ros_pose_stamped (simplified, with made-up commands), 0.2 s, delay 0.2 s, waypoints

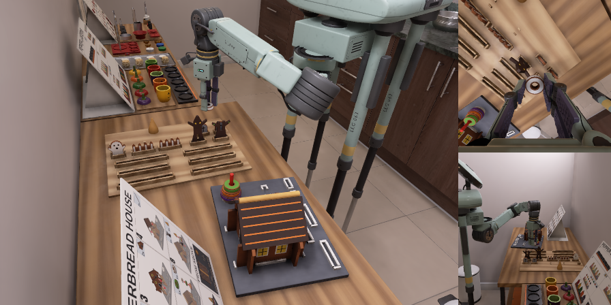R 537 -152 152, 0 -1 -100, -89 -45 0, 34. Base. Camera 1081 579 618, -53 -61 -59, -77 64 3
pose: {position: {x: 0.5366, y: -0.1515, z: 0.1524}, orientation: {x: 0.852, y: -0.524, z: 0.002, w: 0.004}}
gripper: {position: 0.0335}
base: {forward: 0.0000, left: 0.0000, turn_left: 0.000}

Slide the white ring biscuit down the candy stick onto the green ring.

pose: {position: {x: 0.5782, y: -0.0606, z: 0.1621}, orientation: {x: 0.852, y: -0.524, z: -0.001, w: 0.002}}
gripper: {position: 0.0316}
base: {forward: 0.0000, left: 0.0004, turn_left: -0.001}
